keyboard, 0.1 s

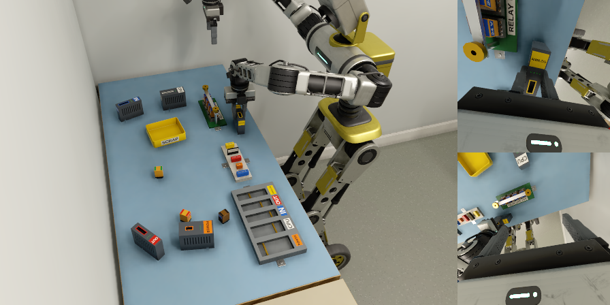R -65 724 1452, 0 100 0, -18 0 98, 110. L 41 971 1267, 0 100 0, 98 1 19, 28. Base. Camera 1883, 0 68 73, 100 0 0

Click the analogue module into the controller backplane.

L> r18 x27
